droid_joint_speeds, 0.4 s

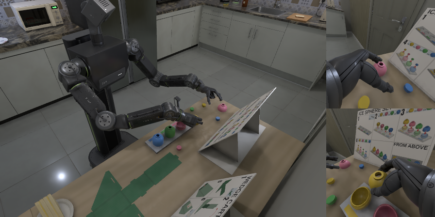R joints 56 8 -59 71 49 -44 59, 620 126 83, -9 70 -71, 99 12 0, 51, tips 13 8 105, 20 70 106, 5 73 105, -8 35 47, -18 35 43. L joints 16 25 2 98 5 -55 88, 631 366 69, 73 -36 -59, -44 -90 0, 75, tips 13 5 104, 20 -81 107, 5 -84 105, -9 -34 55, -18 -32 50. Torso joints 710. Base. Camera 938 -578 796, -46 61 -65, 79 61 0

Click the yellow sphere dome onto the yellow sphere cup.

[0.00, 0.00, 0.00, 0.00, 0.00, 0.00, 0.00, 0.55, 0.000, 0.000, 0.000, 0.000, 0.000, 0.000, 0.000, 0.000, 0.000, 0.000, 0.000, 0.000, 0.000, 0.000, 0.000, 0.00, -0.01, 0.01, -0.01, -0.01, 0.01, 0.00, 0.06, 0.000, 0.000, 0.000, 0.000, 0.000, 0.000, 0.000, 0.000, 0.000, 0.000, 0.000, 0.000, 0.000, 0.000, 0.000, 0.000, 0.000, 0.000, 0.000]
